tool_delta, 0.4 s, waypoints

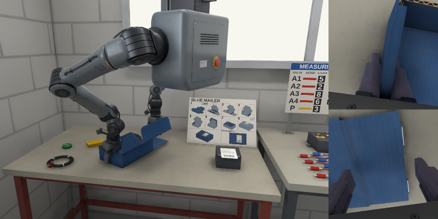R -58 553 1456, -3 100 -4, 59 5 81, 90. L -293 578 1162, -28 93 22, 59 -1 81, 15. Base. Camera 599, 0 26 97, 100 0 0

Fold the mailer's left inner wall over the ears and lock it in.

R497501503 L484496515500508503497 B500500500
